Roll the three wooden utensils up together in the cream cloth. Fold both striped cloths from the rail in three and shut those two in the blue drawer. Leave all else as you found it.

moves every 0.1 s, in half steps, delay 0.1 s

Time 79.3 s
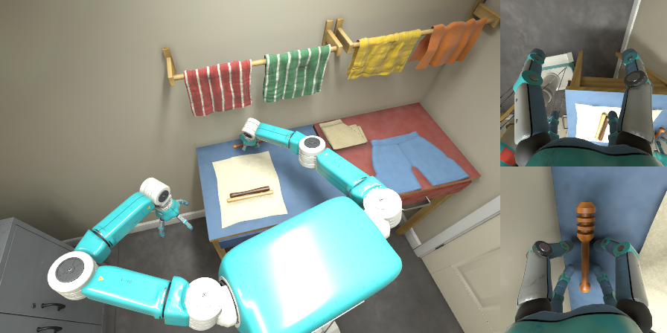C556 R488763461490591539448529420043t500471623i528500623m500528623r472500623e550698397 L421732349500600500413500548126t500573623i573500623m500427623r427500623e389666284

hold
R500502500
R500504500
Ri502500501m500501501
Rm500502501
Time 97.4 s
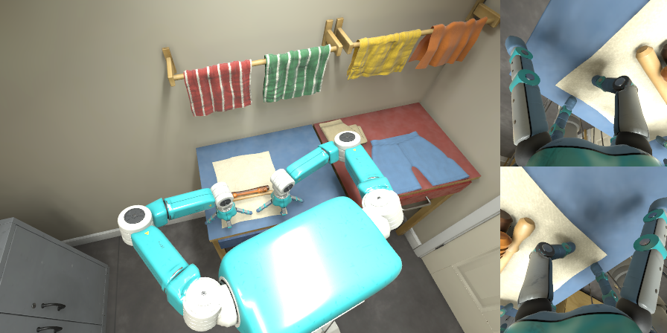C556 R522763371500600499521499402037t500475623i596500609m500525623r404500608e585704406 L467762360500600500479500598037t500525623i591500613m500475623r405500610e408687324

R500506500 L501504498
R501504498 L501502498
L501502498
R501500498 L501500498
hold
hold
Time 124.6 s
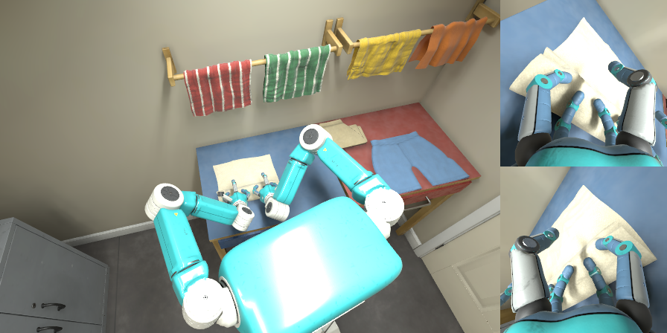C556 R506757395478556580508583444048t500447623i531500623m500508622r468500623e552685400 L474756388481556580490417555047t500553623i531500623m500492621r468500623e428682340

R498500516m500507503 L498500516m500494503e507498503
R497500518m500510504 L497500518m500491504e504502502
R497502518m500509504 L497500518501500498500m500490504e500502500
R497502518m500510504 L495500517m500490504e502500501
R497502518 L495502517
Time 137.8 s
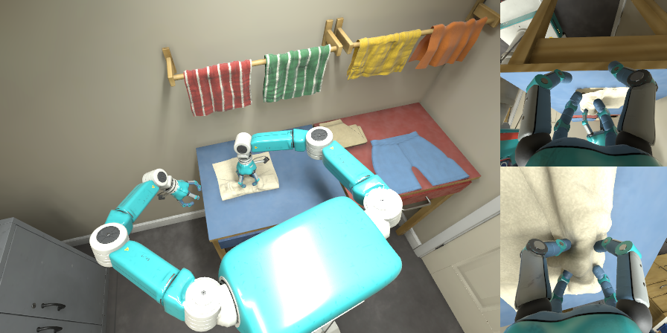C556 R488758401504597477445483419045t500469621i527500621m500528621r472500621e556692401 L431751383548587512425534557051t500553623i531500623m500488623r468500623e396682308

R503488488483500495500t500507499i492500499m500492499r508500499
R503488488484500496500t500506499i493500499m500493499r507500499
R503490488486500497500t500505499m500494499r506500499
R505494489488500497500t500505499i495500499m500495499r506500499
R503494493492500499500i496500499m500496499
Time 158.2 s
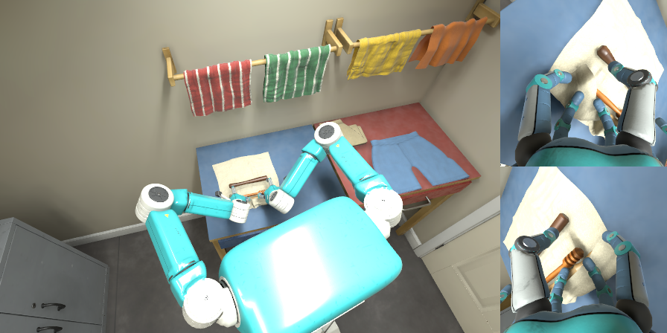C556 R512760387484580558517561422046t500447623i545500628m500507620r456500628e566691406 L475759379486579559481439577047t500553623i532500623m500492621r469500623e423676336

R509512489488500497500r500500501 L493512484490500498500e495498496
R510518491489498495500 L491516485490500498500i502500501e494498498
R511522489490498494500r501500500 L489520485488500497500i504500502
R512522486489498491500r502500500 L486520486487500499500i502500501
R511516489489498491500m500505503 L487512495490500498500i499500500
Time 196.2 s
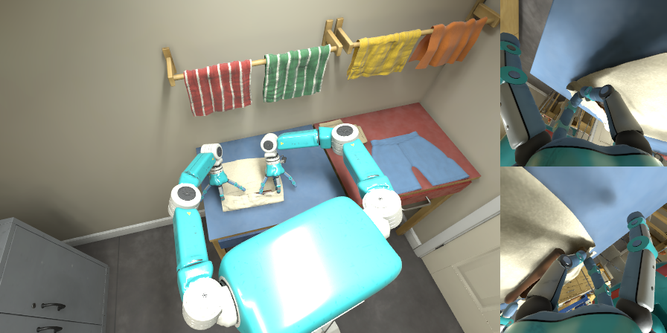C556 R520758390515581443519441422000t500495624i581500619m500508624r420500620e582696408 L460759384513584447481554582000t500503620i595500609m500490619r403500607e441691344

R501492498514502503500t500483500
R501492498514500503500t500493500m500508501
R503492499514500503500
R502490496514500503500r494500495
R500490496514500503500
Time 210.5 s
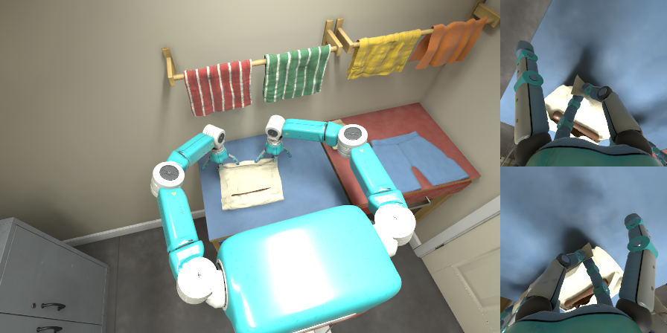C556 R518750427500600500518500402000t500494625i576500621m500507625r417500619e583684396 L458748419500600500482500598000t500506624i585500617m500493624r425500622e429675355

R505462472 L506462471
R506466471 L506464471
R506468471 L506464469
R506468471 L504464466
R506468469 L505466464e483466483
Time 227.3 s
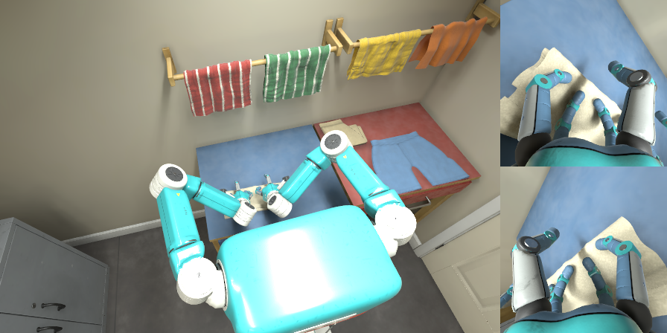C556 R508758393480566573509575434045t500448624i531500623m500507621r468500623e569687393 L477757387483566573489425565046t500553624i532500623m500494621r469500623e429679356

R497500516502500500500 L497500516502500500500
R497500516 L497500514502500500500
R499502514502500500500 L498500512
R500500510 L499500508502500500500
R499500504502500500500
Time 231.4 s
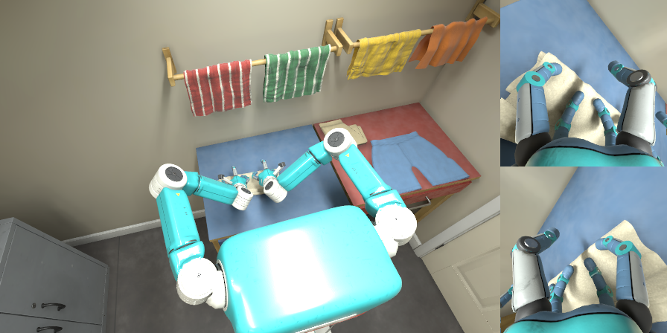C556 R505757412479559578507581441049t500448624i531500623m500510623r468500623e572685394 L474756406481559578490419558048t500553624i550500624m500492622r469500623e429678356

Li510500499
Li510500498
Rm500509503 Li510500498
Li510500497
Li510500497
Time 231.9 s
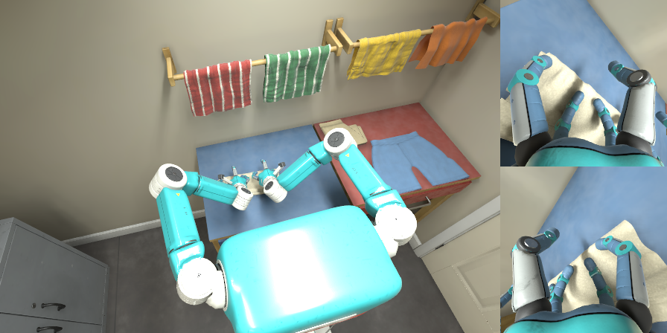C556 R505757412479559578507581441049t500448624i531500623m500510623r468500623e572685394 L474756406481559578490419558048t500553624i564500622m500492622r469500623e429678356

Li510500497
Ri509500501 Li510500496
Ri510500501 Li510500496
Ri510500501 Li510500495
Ri510500501 Li509500495
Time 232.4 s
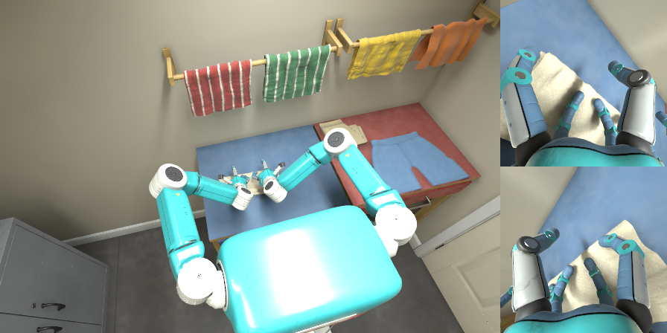C556 R505757412479559578507581441049t500448624i539500624m500510623r468500623e572685394 L474756406481559578490419558048t500553624i579500617m500492622r469500623e429678356

Ri510500500 Li507500496
Ri510500500 Li505500497
Ri510500499
Ri510500499 Li503500499
Ri510500499
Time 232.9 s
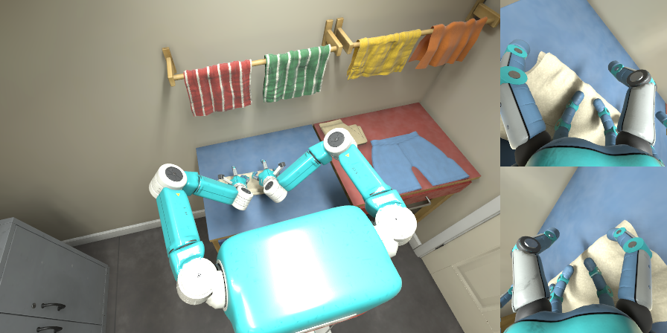C556 R505757412479559578507581441049t500448624i553500624m500510623r468500623e572685394 L474756406481559578490419558048t500553624i587500613m500492622r469500623e429678356

Ri510500498 Li503500499
Ri510500498 Li503500498
Ri510500497 Li504500498
Ri510500497 Li504500498
Ri510500497 Li503500498
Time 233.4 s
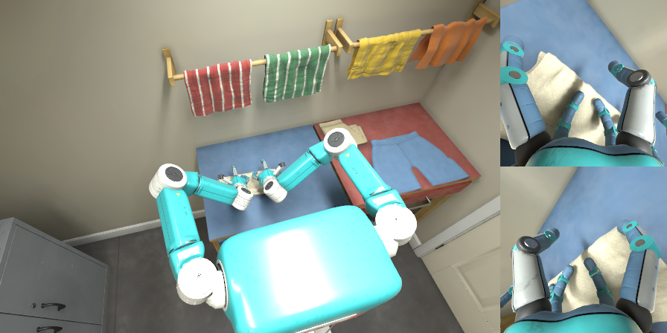C556 R505757412479559578507581441049t500448624i567500622m500510623r468500623e572685394 L474756406481559578490419558048t500553624i593500610m500492622r469500623e429678356

Ri510500496 Li504500497
Ri510500496
Ri510500495
Ri509500496 Li501500499
Ri507500496
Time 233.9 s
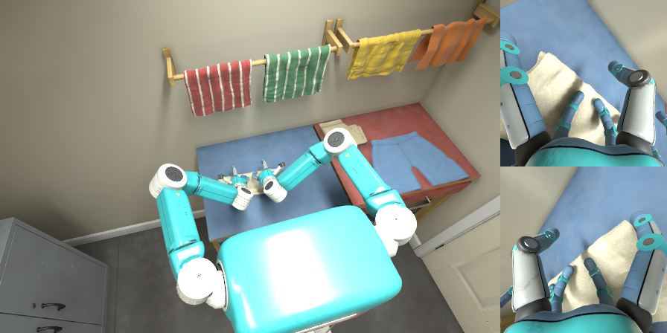C556 R505757412479559578507581441049t500448624i582500616m500510623r468500623e572685394 L474756406481559578490419558048t500553624i597500607m500492622r469500623e429678356

Ri505500497
Ri505500497
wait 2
Ri503500498
hold
Ri503500498
hold
Ri503500498
hold
R502504502500500502500i503500498
R502504502499500504500 L500502500501502496500
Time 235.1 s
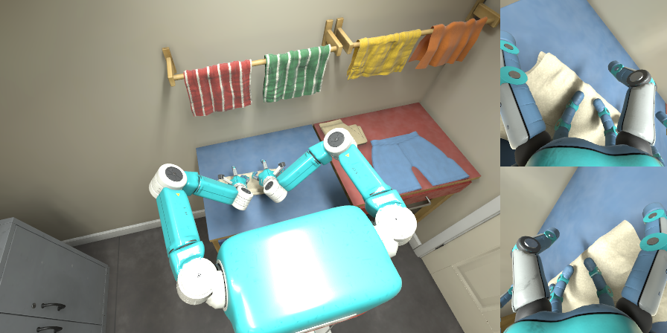C556 R505757412479559578507581441049t500448624i591500611m500510623r468500623e572685394 L474756406481559578490419558048t500553624i597500607m500492622r469500623e429678356

R502504502499500506500i503500498 L498502500501500494500
R502504500499500508500i503500498 L498502500503500493500
R502504500499500508500 L498502500504500491500
R502504500498500510500i503500498 L498502500502500490500m500490504
R502504500498500510500i503500498 L498502500502500490500
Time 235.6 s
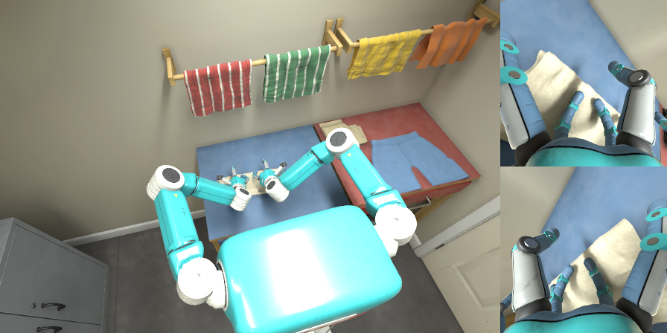C556 R505757412475558577503580440049t500448624i595500609m500510623r468500623e574686394 L474756406485558580486419557048t500553624i597500607m500491622r469500623e427679355

R502504502498500510500 L500502500502500490500e493502497
R500504502498500510500 L500502500502500490500
R500504500498500510500 L500502500502500490500
R500502500500500508500 L498502500501500492500m500492503e493500497
R502502500501500506500 L500502500501500492500m500491503e507486503
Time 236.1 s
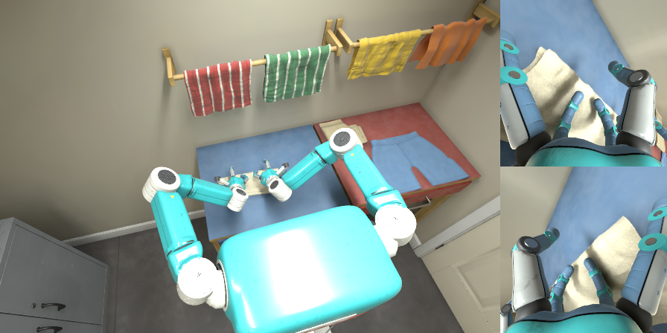C556 R505757413470557576495579439049t500448624i598500607m500510623r468500623e578687395 L473756406490558580478420556049t500553624i597500607m500491622r469500623e424679353

R502504502499500506500m500506502 L500502502501500494500e517476507
Rm500503501 Lm500495502e517478507
Lm500495502
Rm500502501 Lm500497501
Lm500497502
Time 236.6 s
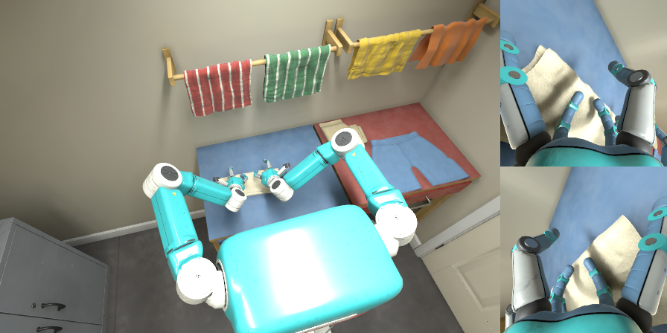C556 R505757413468557576492578438048t500448624i598500607m500509622r468500623e579687395 L473756406492558581475420555048t500553624i597500607m500491622r469500623e426675354

Rm500504502
R500500498 Lm500496502
hold
R500500500 Le522478510
R499500504 L500500502
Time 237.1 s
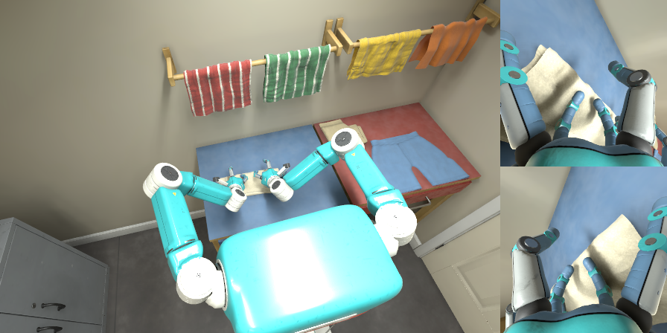C556 R505757413468557576492578438047t500448624i598500607m500508622r468500623e579688395 L473756406492558581475420555047t500553624i597500607m500493621r469500623e426675354

R499500506 L499498506500500500500
R498500510m500505502 L496500509
R498500512m500508503 L497500514
R497500516 L497500516
R497502516 L497500516
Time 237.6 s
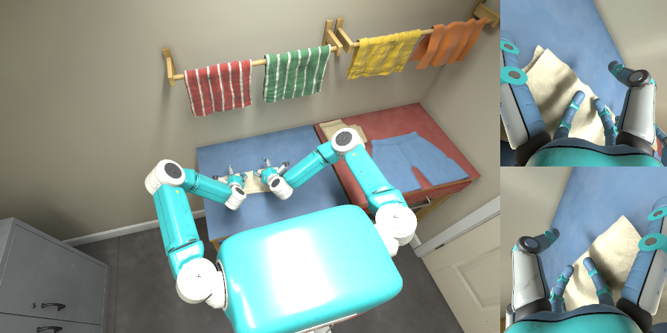C556 R505757415468557576492578438047t500448624i598500607m500508622r468500623e579687395 L473756409492558581475420555046t500553624i597500607m500494621r469500623e429672355

R497502516m500509503 L497502514e504502503
R497502514 L497502514e504502503
R498502512m500509504 L497502514e502504502
R498504512m500510504 L498502512m500491504e504504503
R500504510 L498502510e504504501
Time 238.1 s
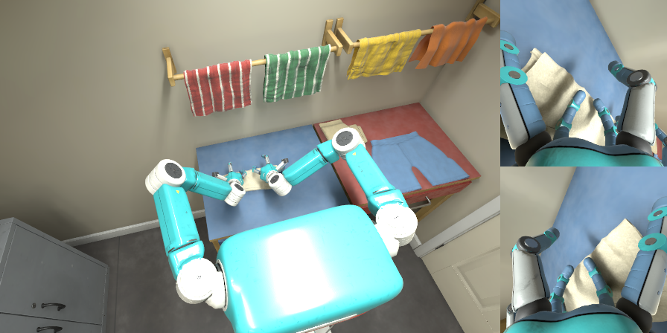C556 R504757419468557576492578438048t500448624i598500607m500509623r468500623e580687395 L472756413492558581475420555044t500553624i597500607m500495620r469500623e430672355

R501504504m500509503 Le502506502
R500504500m500508503 L500504500
Rm500507502 Lm500491504
R501504496500500500500
R501504496m500506501
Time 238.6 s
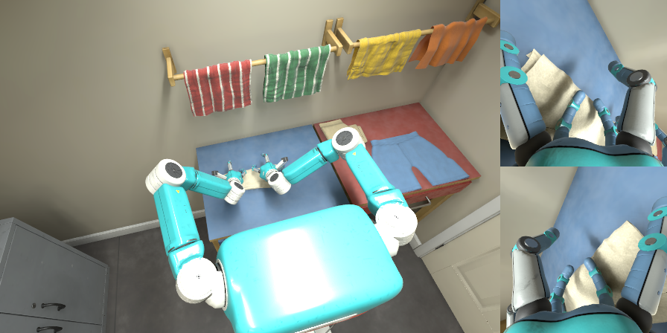C556 R504757420468556576492579439048t500448624i598500607m500510623r468500623e580687395 L472756414492558581475420555045t500553624i597500607m500494621r469500623e430672355

Rm500506501 Lm500491504
R500504498 L502502498m500490504
R500502502m500508503 L502502500
R501502504m500510504 L501502504
R500502510 L500502510m500492503
R497502514m500510504 L499502514m500494502
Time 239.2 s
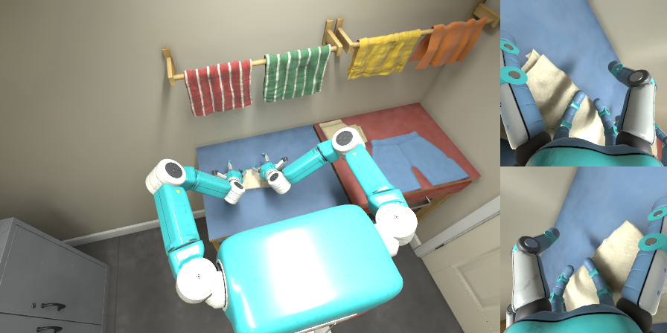C556 R504757421468556576492578438048t500448624i598500607m500509622r468500623e580687395 L472756415492558581475420555046t500553624i597500607m500494621r469500623e430672355

R499502516502500500500m500510504 L497502516
R499504518 L497502518502500500500m500492503e506504503
R499504518m500509503 L497502518m500493503e507504503
R499502518m500505502 L499500516m500495502e506504503
R498504520 L499500518e504506503
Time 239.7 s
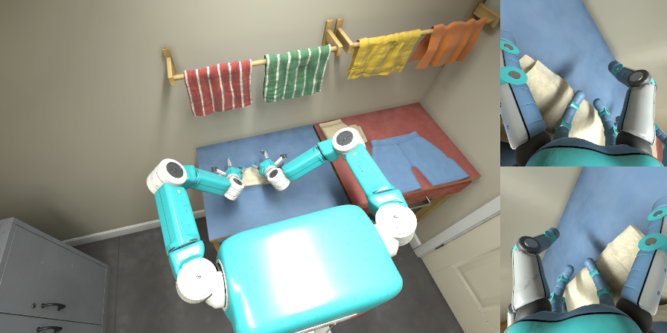C556 R503757425468556576492579439050t500448624i598500607m500511623r468500623e580687395 L471756419492558581475420555047t500553624i597500607m500493621r469500623e431672356

R498504522m500506502 L496502520e504506503
R499504518m500507502 L497502518e504506503
R497502516502500500500m500506501 L499500516e503504505
R497502518 L497500518502500500500e503504505
R497504518m500507502 L497502518
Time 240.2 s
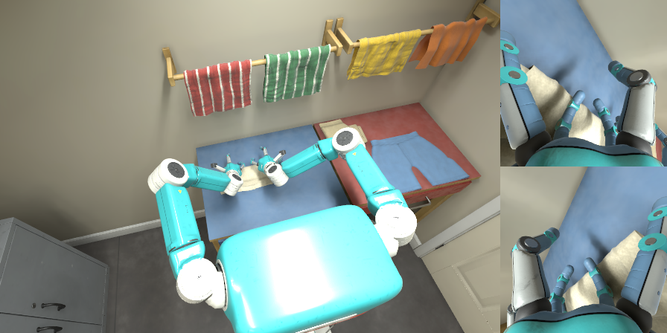C556 R502756430468555577492579439049t500448624i598500607m500510623r468500623e580687395 L470756424492558581475420555046t500553624i597500607m500494621r469500623e431672356

R497502516m500509503e494498499 L499502516
R498500512m500505502 L500500512
R499500508m500503502 L500500508
R499502506m500501501 L501502506
R500502502
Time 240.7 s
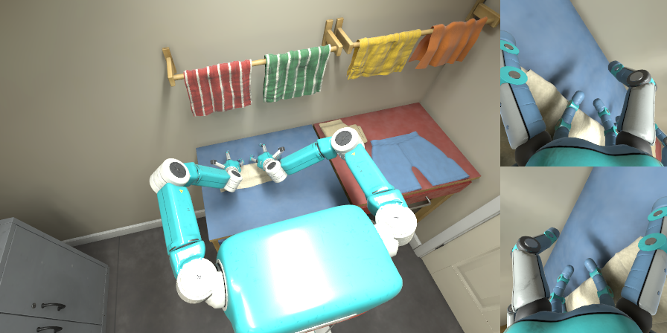C556 R501757434468555577492579440050t500448624i598500607m500511623r468500623e579687395 L469755428492557582475419554047t500553624i597500607m500492622r469500623e432672357

hold
hold
R500496498 L500496498
R500490498 L500490498
R500484498 L500484498
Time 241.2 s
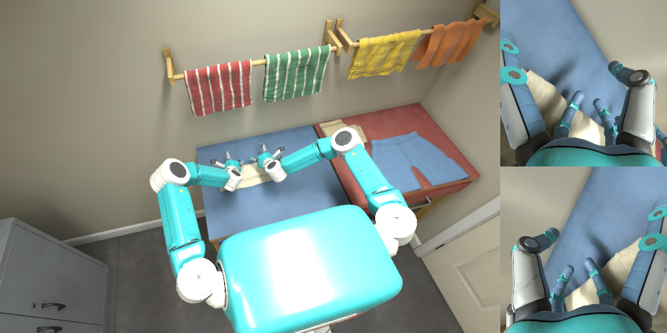C556 R501757435468555577492579439049t500448624i598500607m500510623r468500623e579687395 L469755428492558581475420554048t500553624i597500607m500492622r469500623e432672357

R501480494m500501500 L501480494
R502482488 L502482488
R504486480 L506486481
R507492461 L509490461e496490497
R511494443 L511492443e491488494
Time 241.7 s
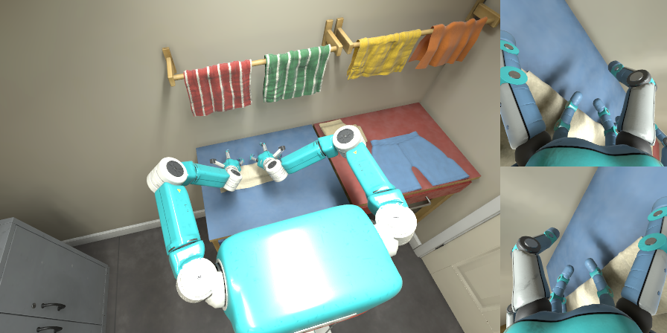C556 R502753433468555577492579440051t500448624i598500607m500512623r468500623e580684395 L469752426492557582475420554051t500553624i597500607m500489623r469500623e431670356

R511496441e498498500 L511496441e494494497
R509498451e496498499 L509498453e496498499
R504498470 L505498472
R503506484 L503506482
R501506494 L501506492
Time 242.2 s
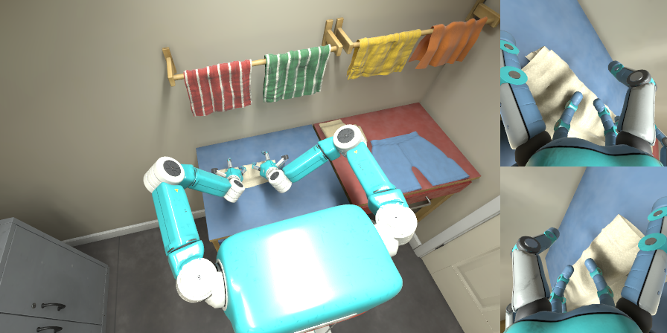C556 R504753420468555577492579440051t500448624i598500607m500512623r468500623e580684396 L472752414492557582475419554051t500553624i597500607m500489623r469500623e430668355

R501512494 L503510494
R501514494 L501512496
R501514496 L501512496
R500510498 L500510498
R500506498 L500506498
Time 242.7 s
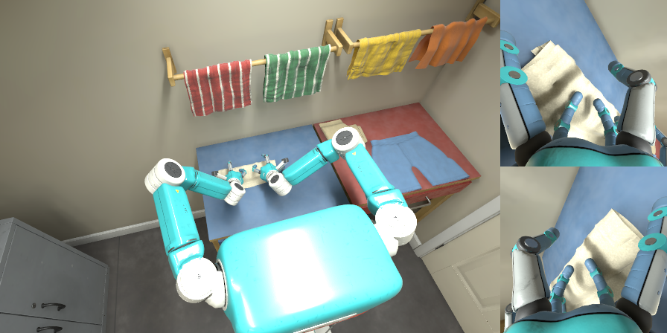C556 R504756419468555577492579440051t500448624i598500607m500512623r468500623e580687395 L472755413492557582475420554051t500553624i597500607m500489623r469500623e430671355

R500502498 L500502498
hold
hold
hold
R500500502 L500498502
R499500506 L499498506
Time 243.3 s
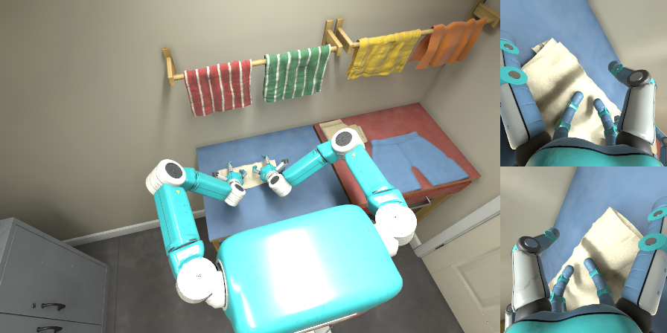C556 R504758419468555577492579440049t500448624i598500607m500510622r468500623e579688395 L472756413492557582475420554049t500553624i597500607m500490623r469500623e430672355

R498498510m500502501 L498498510
R499498514 L498498512e506500503
R499498516 L497498514e504500503
R499500516 L497498516e504502503
R497498516 L497498516e504504503
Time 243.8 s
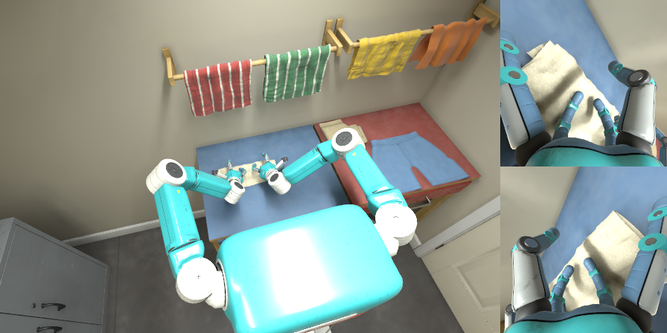C556 R504758422468555577492579439048t500448624i598500607m500509622r468500623e580688395 L471756416492557582475419554049t500553624i597500607m500491622r469500623e430672356

R497498516 L497498516e504502503
R497498516 L497498516e504504503
R497498518 L497498516e504504503
R497498518 L497498518e502502502
R497498518 L497498516e504502503
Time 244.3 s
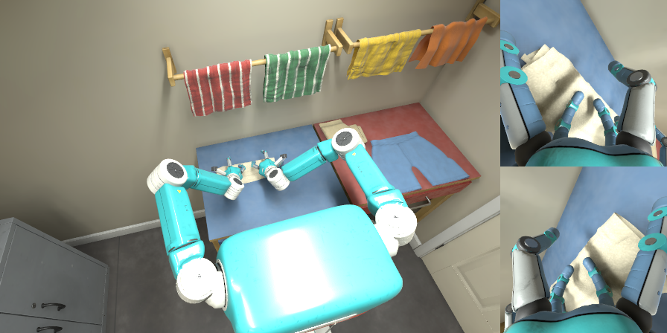C556 R503757426468555577492579440046t500448624i598500607m500507621r468500623e580687395 L471756420492557582476419554048t500553624i597500607m500491622r469500623e431672356

R497500518 L497500516e504502503
R497500518 L497500518e504504503
R499500518 L497500518e504504503
R499500516m500509504 L497500516m500493503e506502503
R499500516m500510504 L497500516m500491504
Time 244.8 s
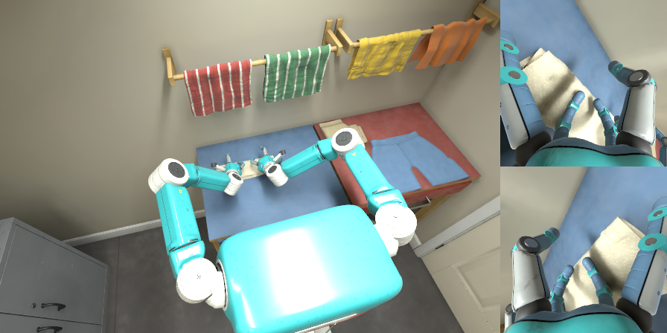C556 R502757431468555577492579440045t500448624i598500607m500506621r468500623e579687395 L470756425492557582475420554046t500553624i597500607m500493621r469500623e432672356

R497500516 L497500516m500491503
R497502516m500510504 L497502516m500495502
R497504514m500510504 L499502514
R499502508e494500499 L500502508m500496502
R499502504e494498499 L499500504
